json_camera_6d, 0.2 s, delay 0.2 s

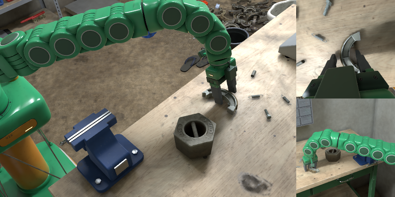R 259 -13 1030, 27 79 55, -73 54 -42, 62. Camera 763, -11 -70 -71
{"arm": {"position": [0.259, -0.013, 1.030], "rotation": [0.625, 0.286, -0.727, -0.732, 0.539, -0.417], "gripper": 0.062}}

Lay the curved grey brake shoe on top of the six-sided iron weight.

{"arm": {"position": [0.259, -0.013, 1.030], "rotation": [0.625, 0.286, -0.727, -0.732, 0.539, -0.417], "gripper": 0.027}}
